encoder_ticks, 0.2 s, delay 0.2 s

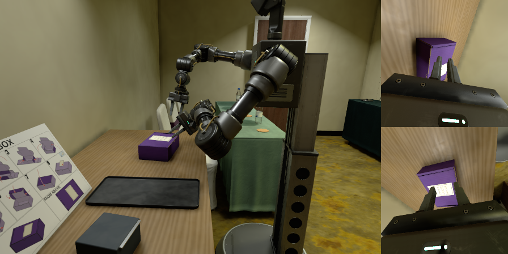R joints 101 21 -112 104 -60 -3 85, 544 -109 1013, 18 17 -97, -98 7 -17, 44. L joints 38 29 -66 126 -26 -93 4, 508 119 965, 79 -2 -62, 62 -3 79, 14. Torso joints 819. Base. Camera 246 1196 1299, 15 -95 -26, -99 -16 1
3201,2287,778,3234,1371,2015,3021,44,2476,2377,1300,3482,1747,987,2092,14,819,0,0,2048

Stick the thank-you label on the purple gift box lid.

3198,2287,777,3233,1372,2013,3019,44,2393,2384,1412,3578,1873,937,1872,52,821,0,0,2048
